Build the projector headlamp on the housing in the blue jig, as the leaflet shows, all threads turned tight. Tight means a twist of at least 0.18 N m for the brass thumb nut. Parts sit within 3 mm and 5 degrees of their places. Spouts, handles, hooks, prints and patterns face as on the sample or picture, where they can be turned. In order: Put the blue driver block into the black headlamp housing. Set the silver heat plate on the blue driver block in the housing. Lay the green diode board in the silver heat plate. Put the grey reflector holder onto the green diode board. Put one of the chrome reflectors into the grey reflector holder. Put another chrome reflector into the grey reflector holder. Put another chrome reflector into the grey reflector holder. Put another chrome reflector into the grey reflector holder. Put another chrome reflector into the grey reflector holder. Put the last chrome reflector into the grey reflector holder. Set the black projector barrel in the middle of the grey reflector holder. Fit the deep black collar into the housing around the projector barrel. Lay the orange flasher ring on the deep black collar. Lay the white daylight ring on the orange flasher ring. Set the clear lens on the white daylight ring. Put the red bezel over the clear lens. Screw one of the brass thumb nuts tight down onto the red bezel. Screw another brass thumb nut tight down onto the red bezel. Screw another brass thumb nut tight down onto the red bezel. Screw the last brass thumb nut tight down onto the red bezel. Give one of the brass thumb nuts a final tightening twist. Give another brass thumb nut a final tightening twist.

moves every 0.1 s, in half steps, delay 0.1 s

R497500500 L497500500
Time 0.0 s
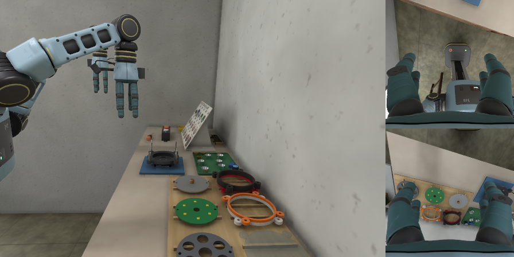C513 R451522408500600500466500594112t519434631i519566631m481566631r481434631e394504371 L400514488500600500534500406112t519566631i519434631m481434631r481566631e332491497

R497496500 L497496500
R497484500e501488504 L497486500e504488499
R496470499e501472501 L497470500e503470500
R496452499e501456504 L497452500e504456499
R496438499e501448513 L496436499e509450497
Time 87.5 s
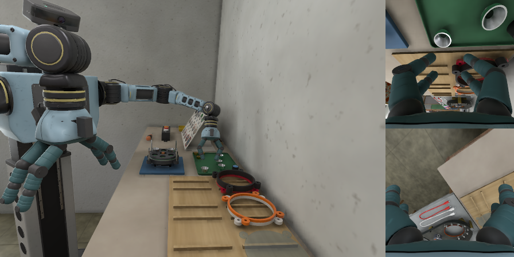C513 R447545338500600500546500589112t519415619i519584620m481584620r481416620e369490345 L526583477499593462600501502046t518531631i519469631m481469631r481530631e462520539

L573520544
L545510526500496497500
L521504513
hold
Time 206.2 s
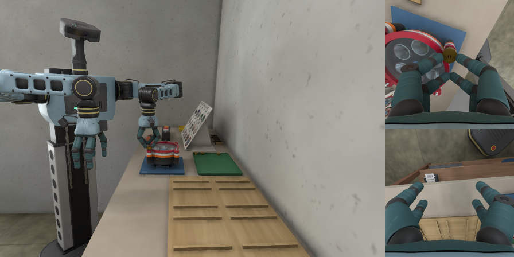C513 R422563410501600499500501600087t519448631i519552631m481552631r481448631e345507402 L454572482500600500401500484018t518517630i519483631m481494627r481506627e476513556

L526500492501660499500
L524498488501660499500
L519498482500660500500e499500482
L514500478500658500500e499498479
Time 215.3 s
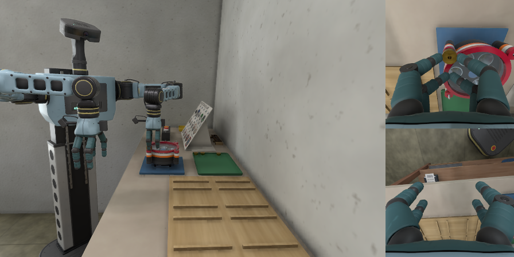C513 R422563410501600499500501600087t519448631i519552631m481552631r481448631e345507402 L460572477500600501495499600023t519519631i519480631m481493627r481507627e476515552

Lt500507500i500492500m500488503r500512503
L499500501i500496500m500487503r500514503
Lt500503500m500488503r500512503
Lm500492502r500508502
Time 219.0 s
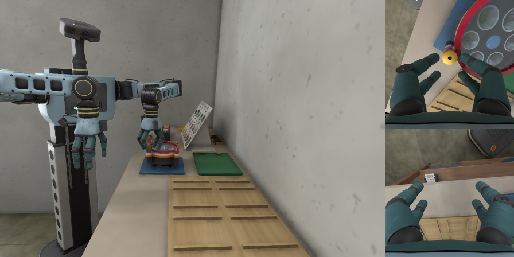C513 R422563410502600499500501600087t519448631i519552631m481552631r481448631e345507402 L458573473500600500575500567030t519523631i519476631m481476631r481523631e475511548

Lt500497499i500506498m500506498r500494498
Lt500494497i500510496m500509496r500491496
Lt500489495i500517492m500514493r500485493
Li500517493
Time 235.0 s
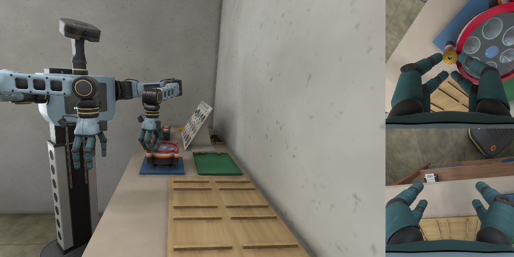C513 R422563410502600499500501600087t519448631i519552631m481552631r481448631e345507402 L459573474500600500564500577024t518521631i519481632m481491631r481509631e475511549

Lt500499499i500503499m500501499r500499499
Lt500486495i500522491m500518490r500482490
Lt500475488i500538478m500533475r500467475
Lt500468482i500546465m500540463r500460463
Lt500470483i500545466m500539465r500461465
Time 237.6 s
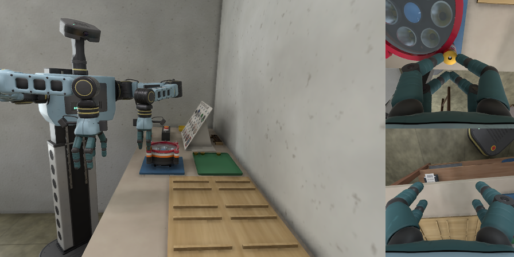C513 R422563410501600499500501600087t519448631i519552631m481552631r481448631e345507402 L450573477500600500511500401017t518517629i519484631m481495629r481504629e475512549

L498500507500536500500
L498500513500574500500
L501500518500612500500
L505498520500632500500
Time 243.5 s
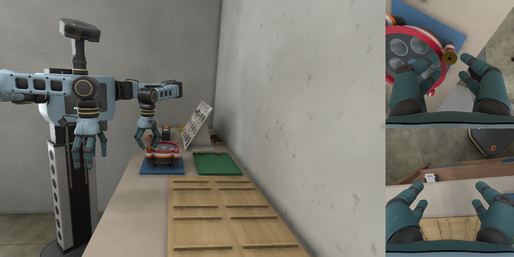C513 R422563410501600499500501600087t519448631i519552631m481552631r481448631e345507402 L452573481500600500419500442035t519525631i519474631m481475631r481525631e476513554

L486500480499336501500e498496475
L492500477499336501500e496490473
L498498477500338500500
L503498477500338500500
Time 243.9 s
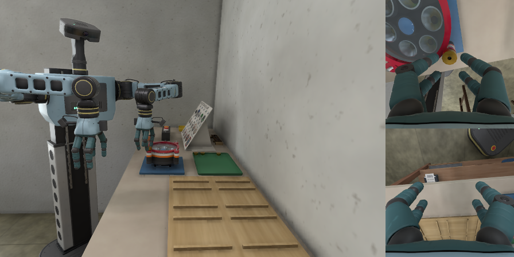C513 R422563410501600499500501600087t519448631i519552631m481552631r481448631e345507402 L450573477500600500495500400035t519525631i519474631m481475631r481525631e475513550

L506498477500338500500
L512500480500336500500
L517500483500336500500
L521498490499338499500
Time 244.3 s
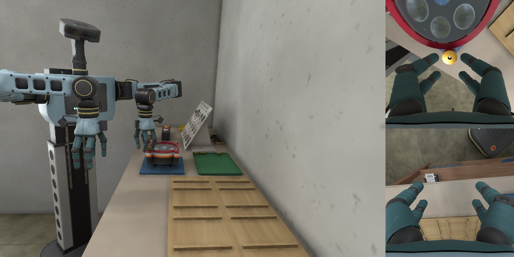C513 R422563410502600499500501600087t519448631i519552631m481552631r481448631e345507402 L452573473500600500581500442035t519525631i519474631m481475631r481525631e475512546

L523498495499338499500e499492496
L523498500499338499500e500490503
L524498505500340500500
L521498510499350501500
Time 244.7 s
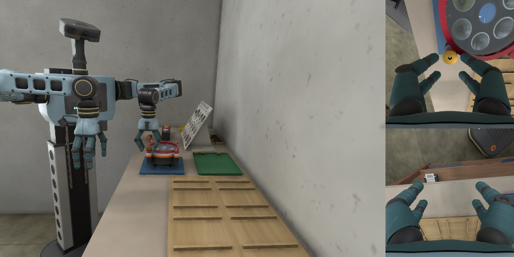C513 R422563410502600499500501600087t519448631i519552631m481552631r481448631e345507402 L456573472500600500599500515035t519525631i519474631m481475631r481525631e475511546

L518498513500368500500t500495500i500505500m500505500r500495500
L513500510500408500500
L506500506500448500500t500495500i500505500
Lt500494500i500505500m500505500r500495500
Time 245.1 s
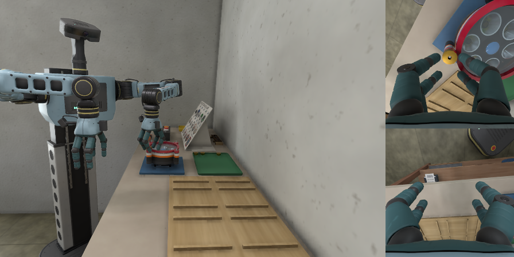C513 R422563410501600499500501600087t519448631i519552631m481552631r481448631e345507402 L458573474500600500568500573027t519521631i519478631m481479631r481522631e475511548

Lt500495500i500505500m500505500r500496500
Lt500499500i500505500m500505500r500496500
Li500501500m500505500r500496500
Li500499500m500505500r500496500
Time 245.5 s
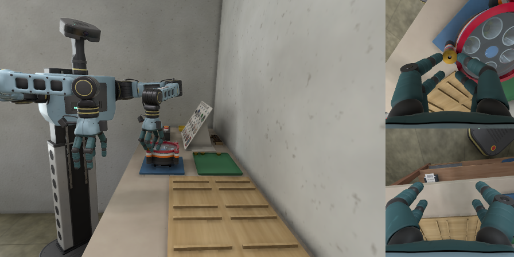C513 R422563410501600499500501600087t519448631i519552631m481552631r481448631e345507402 L459573474500600500564500577022t519519632i519481631m481484631r481517631e475511548

Lm500505500r500496500
Lm500505500r500496500
Lm500505500r500496500
Lm500505500r500496500
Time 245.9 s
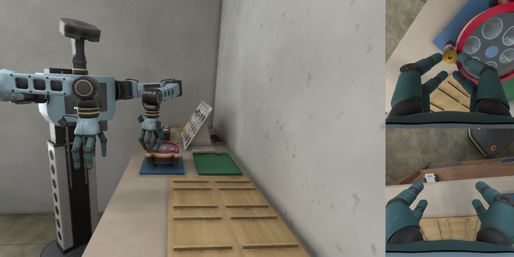C513 R422563410501600499500501600087t519448631i519552631m481552631r481448631e345507402 L459573474500600500564500577023t519520632i519480631m481490631r481512631e475511548

Lm500505500r500496500
Lm500504500r500496500
Lm500503500r500496500
Lt500498499i500502499m500501499r500499499
Lt500485494i500521491m500519489r500482490
Lt500474488i500536480m500533476r500468477
hold
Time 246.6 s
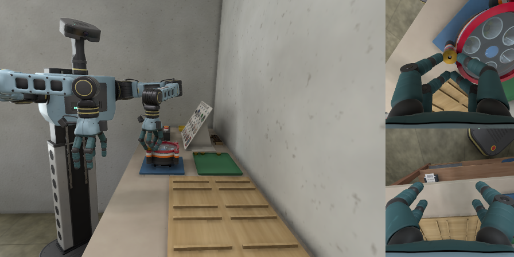C513 R422563410501600499500501600087t519448631i519552631m481552631r481448631e345507402 L459573474500600500564500577018t519517630i519483630m481497630r481507630e475511548

Lt499476488i500534480m500531476r500469478
Lt499476488i500535479m500531476r500468477
Lt499475487i500536478m500532474r500467476
Lt500474486i500538476m500534472r500465473
Lt500471484i500541472m500537468r500462469
Lt500469482i500544468m500539463r500460465
L496498501500506500500
L493498498500534500500
L489500494500568500500
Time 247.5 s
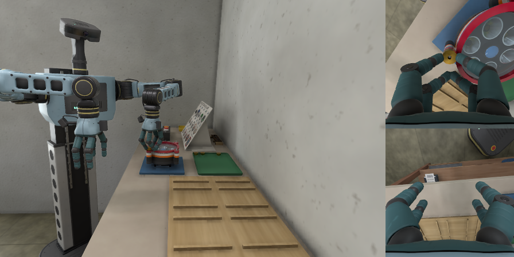C513 R422563410501600499500501600087t519448631i519552631m481552631r481448631e345507402 L459573474500600500564500577017t519516630i519483630m481497630r481506630e475511548

L483500491500602500500
L479500493500624500500e497500483
L476498495500636500500
L475498500500642500500
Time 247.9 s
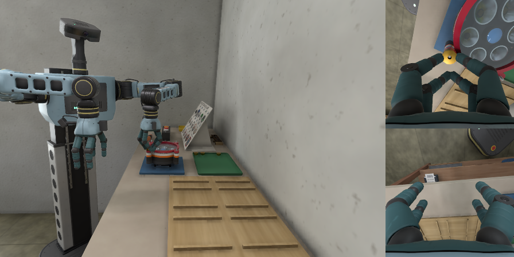C513 R422563410501600499500501600087t519448631i519552631m481552631r481448631e345507402 L457573473500600500591500541017t520516630i519483630m481497630r481506630e475512547

L477498502499634499500
L479498504499620499500
L487500510501584499500
Lt499472484r500461465
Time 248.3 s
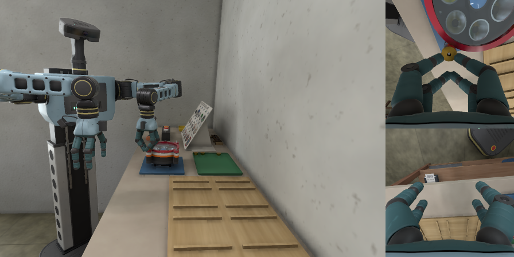C513 R422563409502600500500500600087t519448631i519552631m481552631r481448631e345507402 L453573471500600500593500464013t519513629i519484630m481497630r481506630e475512545

L503502514
Lt500484491i500533474m500540463r500459465
L511504509500502500500
Lt501508507i500491504m500499501r500498501
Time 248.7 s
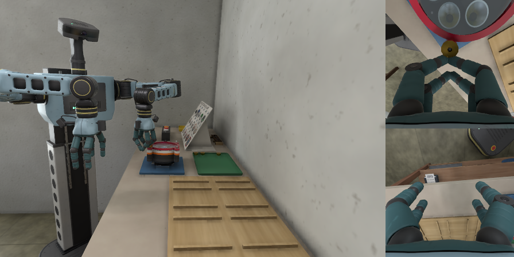C513 R421563410502600499500501600087t519448631i519552631m481552631r481448631e345507402 L451573472500600500587500451000t518503624i519493627m481497630r481506630e475512545

L510504510
Lt501506506
Lt501502503r500497500
Lt501500502
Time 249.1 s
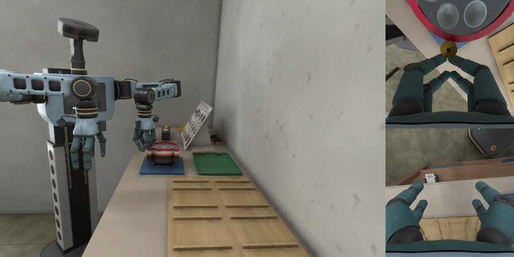C513 R421563410502600499500501600087t519448631i519552631m481552631r481448631e345507402 L451572471500600500587500451003t517505629i519486630m481494632r481507632e475512545

Lt501520502i500492501m500485499r500514499
Lt502529502i500487501m500481500r500518499
Lt503532501i500487500
Lt502524500i500494500m500490500
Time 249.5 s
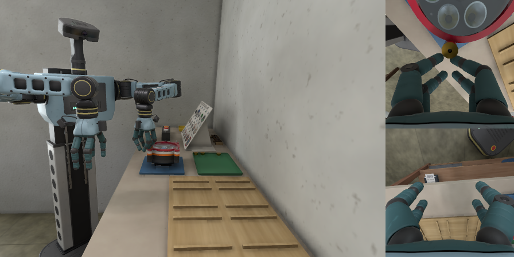C513 R422563410502600499500501600087t519448631i519552631m481552631r481448631e345507402 L452573472500600500587500451029t518523631i519477631m481481631r481519631e475512546

Lt501503500i500499500
Lt500492501
Lt500489501
hold
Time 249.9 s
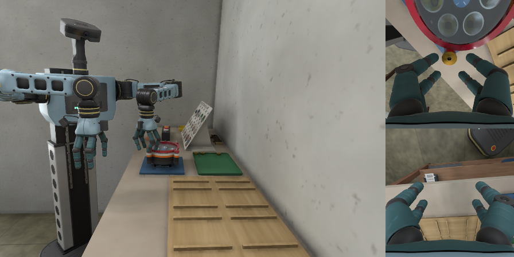C513 R422563410501600499500501600087t519448631i519552631m481552631r481448631e345507402 L453573473500600500587500451042t519533631i519474631m481475631r481525631e475512546

hold
hold
L501488504
L504470507
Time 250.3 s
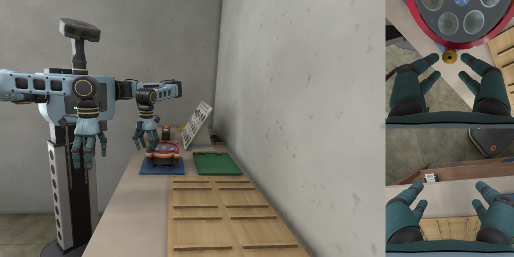C513 R422563410501600499500501600087t519448631i519552631m481552631r481448631e345507402 L453573473500600500587500451035t519526631i519474631m481475631r481525631e475512546

L524458519500496500500t500502500i500498500m500498500r500502500
L555456539500492500500
L585466559500488500500r500502500
L609478575500486500500
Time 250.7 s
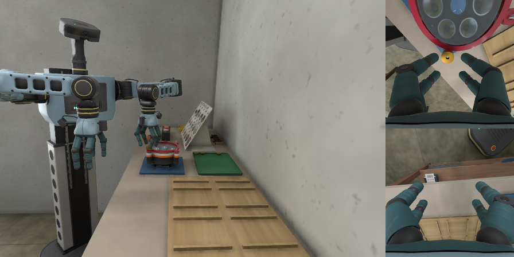C513 R422563410502600499500501600087t519448631i519552631m481552631r481448631e345507402 L456568475500600500588500452037t519527631i519473631m481474631r481526631e475511549

L622488585500486500500e497498592
L627496588500484500500
L629498590501484499500
L629498590501484499500
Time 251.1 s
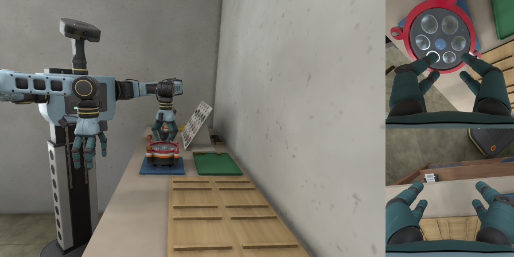C513 R422563410502600499500501600087t519448631i519552631m481552631r481448631e345507402 L477565489499600499592501461039t519527631i519472631m481473631r481527631e475511568

L629504590501484499500
L629514590501484499500
L626528587501484499500
L622542585501484499500
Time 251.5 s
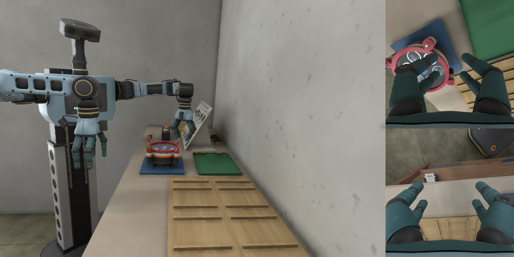C513 R422563410502600499500501600087t519448631i519552631m481552631r481448631e345507402 L495566501499600499595501468039t519527631i519472631m481473631r481527631e473513575

L620554584500484497500
L619562582501484496500
L618566581501484496500
L618568581503486497500e509518478
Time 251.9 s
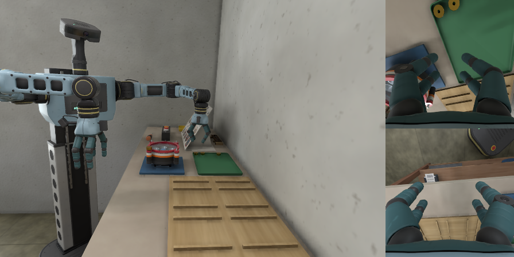C513 R422563410502600499500501600087t519448631i519552631m481552631r481448631e345507402 L517575516499600499597501477039t519527631i519472631m481473631r481527631e472517578

L612566578501486499500e510516465
L608564574500486497500
L594556565501488496500
L576544552501490496500
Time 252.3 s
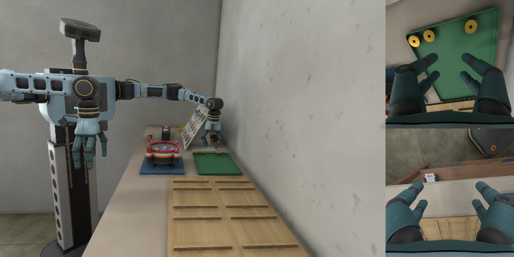C513 R422563410501600499500501600087t519448631i519552631m481552631r481448631e345507402 L534585528498600499599502485039t519527631i519472631m481473631r481527631e474519572

L549530536
L527516519
hold
hold
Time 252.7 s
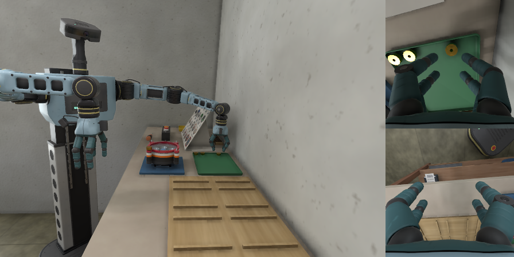C513 R422563410501600499500501600087t519448631i519552631m481552631r481448631e345507402 L543590534499600500599501488039t519527631i519472631m481473631r481527631e475522567

hold
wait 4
L496496499
hold
hold
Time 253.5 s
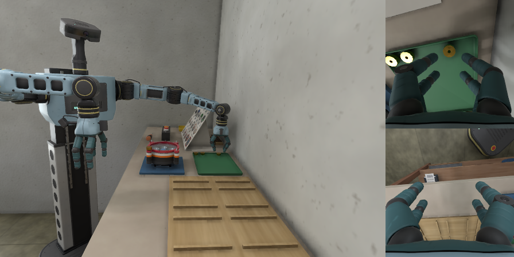C513 R422563410501600499500501600087t519448631i519552631m481552631r481448631e345507402 L543590534500600500599500488039t519527631i519472631m481473631r481527631e475522567

L496498499
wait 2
L497506500500488500500
L499516499500478500500
L499526499500476500500
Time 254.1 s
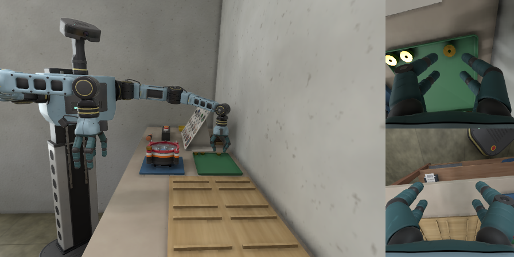C513 R422563410501600499500501600087t519448631i519552631m481552631r481448631e345507402 L543591534500600500600500491039t519527631i519472631m481473631r481527631e475522567

L499530499500482500500
L497532500
L497528500499494499500t499493500i500506500m500507500r500494500
L497520500t499487500i500512500m500513500r500488500
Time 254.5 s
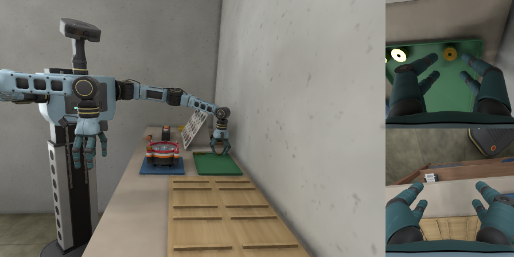C513 R422563410501600499500501600087t519448631i519552631m481552631r481448631e345507402 L544596534499600500600501500039t519527631i519472631m481473631r481527631e475524565

L496510501t500487500i500512500r500488500
Lt500497499i500504499m500504499r500496499
Lt500496497i500509496m500508496r500493497
Lt500491495i500517493m500513493r500488494
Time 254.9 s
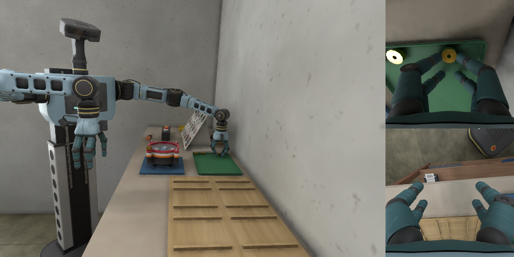C513 R422563410501600499500501600087t519448631i519552631m481552631r481448631e345507402 L543598534500600499600500502022t518518631i519480631m481484631r481517630e475525565

L497496500t500488495i500519492m500516492r500484493
L497480500m500512495r500488495
L494460500t500488496i500518493
L483434497501498499500
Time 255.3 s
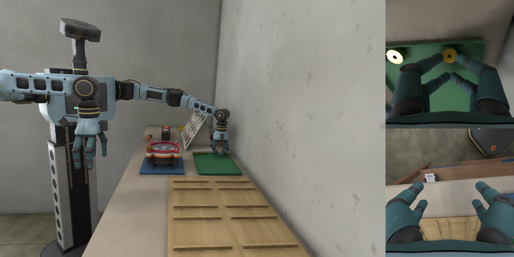C513 R422563410501600499500501600087t519448631i519552631m481552631r481448631e345507402 L544597534500600499600500502019t518517630i519482630m481495626r481507626e475525565

L465416490501492499500
L431410478500482500500
L397416469500474500500
L372426460499468501500
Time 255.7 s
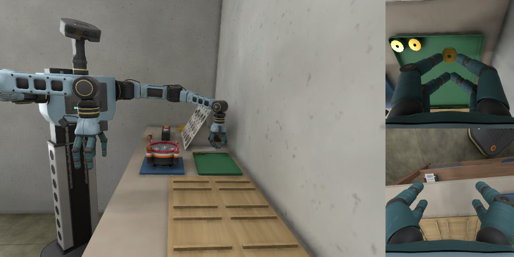C513 R422563410501600499500501600087t519448631i519552631m481552631r481448631e345507402 L538585531501600500600499507018t518516630i519482630m481495626r481507626e474520572

L358432457500464503500
L354436455500464503500
L354438455500462503500
L352440454500462503500
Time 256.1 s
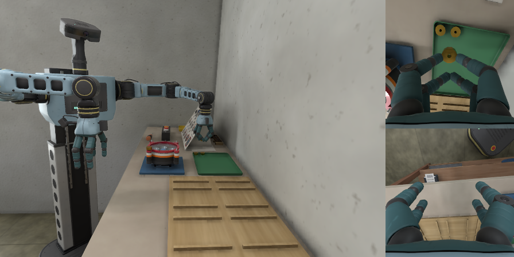C513 R422563410501600499500501600087t519448631i519552631m481552631r481448631e345507402 L516574524501600500597499526018t518516630i519482630m481495626r481507626e470516585

L352446454500462503500
L348458452500462503500e496486504
L345474452500460503500e501486496
L344490451500460503500
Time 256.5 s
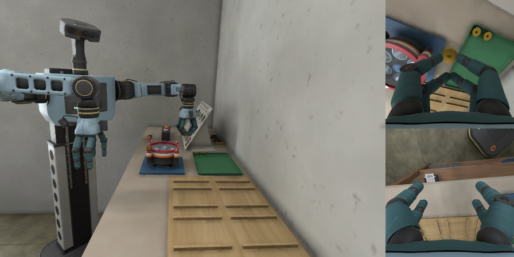C513 R422563410501600499500501600087t519448631i519552631m481552631r481448631e345507402 L491566516501600500588499548018t518516630i519482630m481495626r481507626e467514589

L344502451500460503500
L349508454500462503500
L358510457500464503500
L382510464500470503500
